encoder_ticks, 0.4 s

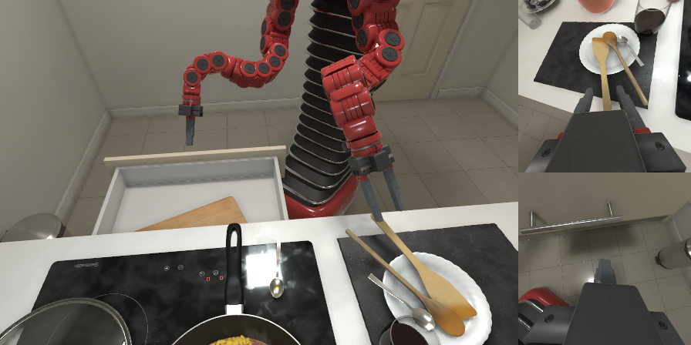R joints 35 6 -28 27 -26 -35 -68, 637 -205 39, 49 29 -82, 50 -87 -1, 0. L joints 59 21 -33 13 -67 -33 32, 652 522 235, 19 63 -75, 90 -42 -13, 44. Torso joints 643. Camera 1129 574 756, -53 -47 -71, -65 76 -2
2451,2111,1725,2354,1750,1645,1272,0,2714,2282,1671,2201,1284,1672,2417,44,643

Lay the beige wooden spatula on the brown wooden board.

2452,2111,1725,2353,1751,1645,1272,0,2691,2276,1681,2205,1260,1677,2428,44,644
